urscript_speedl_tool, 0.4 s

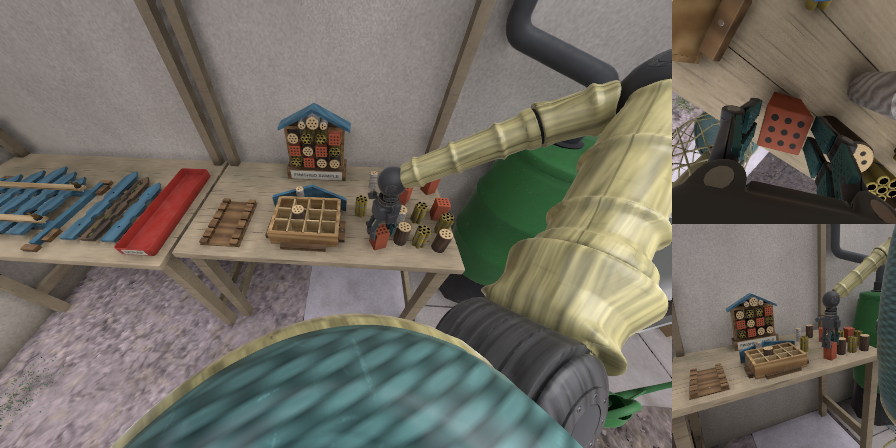R 166 649 523, 0 100 0, 95 0 30, 66. Head -26 49. Camera 737, 0 76 65, 100 0 0

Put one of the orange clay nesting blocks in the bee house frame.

speedl(in_tool([0.001, 0.001, -0.001, 0.00, 0.00, 0.00]), a=5)
rq_move(157)
set_head([0.00, 0.00])
